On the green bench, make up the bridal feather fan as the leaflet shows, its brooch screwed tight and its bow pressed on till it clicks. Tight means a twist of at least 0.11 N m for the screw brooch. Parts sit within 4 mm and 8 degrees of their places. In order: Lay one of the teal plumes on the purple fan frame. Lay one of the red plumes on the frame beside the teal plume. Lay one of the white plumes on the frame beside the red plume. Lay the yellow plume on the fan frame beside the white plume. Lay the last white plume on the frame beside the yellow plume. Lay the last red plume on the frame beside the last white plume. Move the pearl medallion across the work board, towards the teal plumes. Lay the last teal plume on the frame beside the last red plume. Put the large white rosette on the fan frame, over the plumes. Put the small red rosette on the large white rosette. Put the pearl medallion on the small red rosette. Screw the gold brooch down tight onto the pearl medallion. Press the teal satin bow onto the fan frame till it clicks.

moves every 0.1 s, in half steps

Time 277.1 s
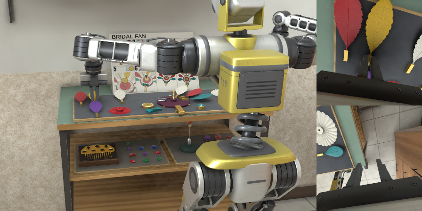C519 R630599659500600500598500521038e678554606 L433633641500600500598500520007e440560571

L500498500
L502482500
L508464500
L536450508
L569448516
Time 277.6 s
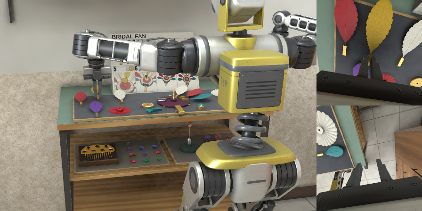C519 R630599659500600500598500521038e678554606 L439624642500600501598500520007e440557571

L601464524
L620486529
L628498532
L628502530e535494556
L628502530e542492561
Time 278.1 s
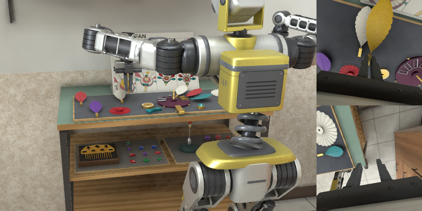C519 R630599659500600500598500521038e678554606 L472621650500600500598500520007e446555582

L626504530500502500500e548494561
L626508530e558498566
L626510530
L616512529500500498500
L605514526
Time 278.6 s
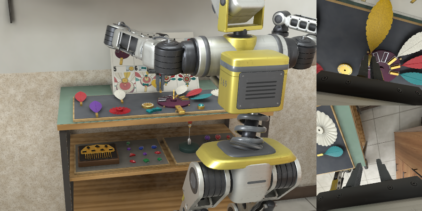C519 R630599659500600500598500521038e678554606 L503624657499600500598501519007e463555599

L577512519
L549508511
L524502505
hold
hold
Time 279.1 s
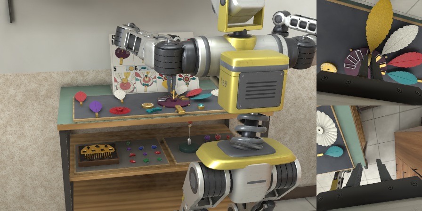C519 R630599659500600500598500521038e678554606 L515625660500600500598500519007e471556605

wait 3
L498502500
hold
L498500500
hold
hold
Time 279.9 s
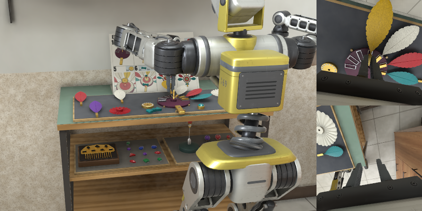C519 R630599659500600500598500521038e678554606 L515625660500600500598500519007e471556605

L500512500
L500522502
L500524502
L500520502
L502512500
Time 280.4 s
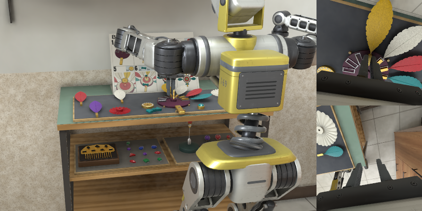C519 R630599659500600500598500521038e678554606 L515630661500600500598500519007e472559605

L502506500500500500510
L500504500500500500508
hold
hold
L500496498
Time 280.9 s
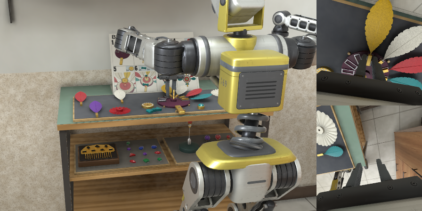C519 R630599659500600500598500521038e678554606 L515631661500600500598500519015e472559605

L498482498
L490468497
L459462489
L423466481500500500513
L395482474
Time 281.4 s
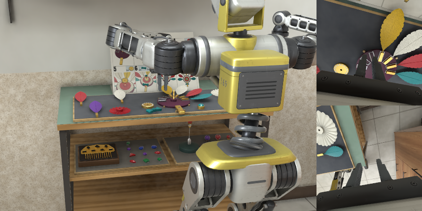C519 R630599659500600500598500521038e678554606 L503623658500600500598500519015e464555600

L382498469
L376506466e436498438
L378506467e444494436
L388506469
L401506474
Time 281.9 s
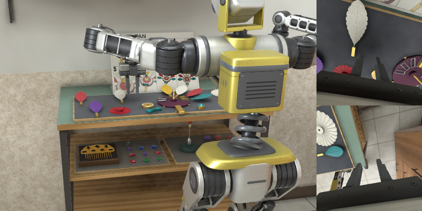C519 R630599659500600500598500521038e678554606 L471624649500600500598499519028e447555583

L425504479
L453502487
L478502495
L494500500
hold
hold
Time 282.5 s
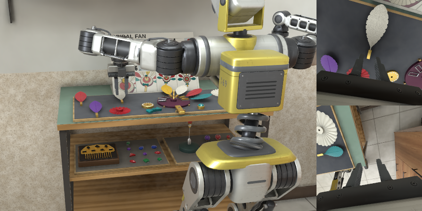C519 R630599659500600500598500521038e678554606 L462625646500600500598500519028e444556578

hold
hold
hold
L502500500
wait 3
L500514500
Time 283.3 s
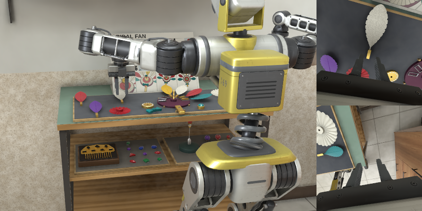C519 R630599659500600500598500521038e678554606 L462625646500600500598500519028e444556578

L498528502
L498536502
L500536500
L500524500
L498510498500500502472
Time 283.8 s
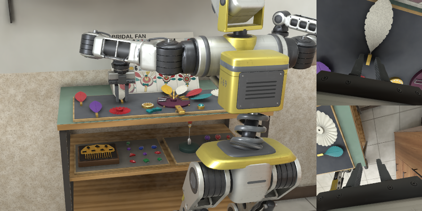C519 R630599659500600500598500521038e678554606 L462633647500600500598500519028e444559579

L500502500
L500500500
hold
L500498500
L500484500
L506468500
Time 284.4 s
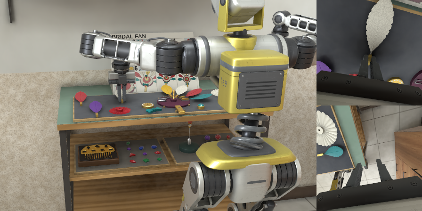C519 R630599659500600500598500521038e678554606 L462632647499600500598501519007e444559579

L528454506500490500500
L555448513500480500500
L587462521500472500500
L609484525500464498500e541482555
L619500525500460498500e549490559
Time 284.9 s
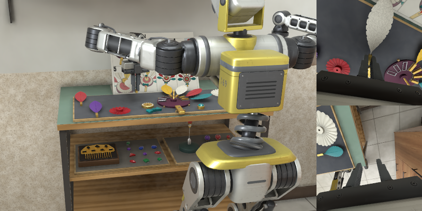C519 R630599659500600500598500521038e678554606 L480622651500600500592500539007e450554586

L617506527500462500500e556498562
L607512524500466500500
L593516522500472500500
L567516514500480498500
L542512509500488498500
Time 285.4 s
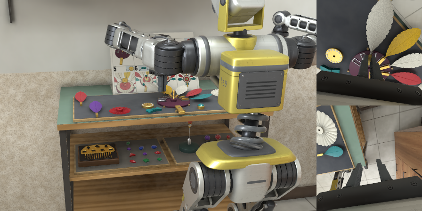C519 R630599659500600500598500521038e678554606 L505624656499600500578501563007e464555600

L518506505
L506502502500498500500
hold
hold
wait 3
L498500498
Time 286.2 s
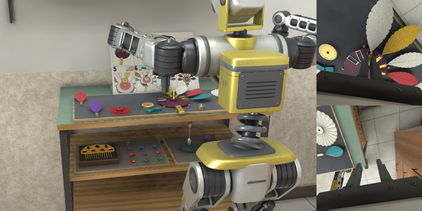C519 R630599659500600500598500521038e678554606 L509626657500600500575500566007e466555601

hold
hold
hold
L500510502
L500520502
L500524500
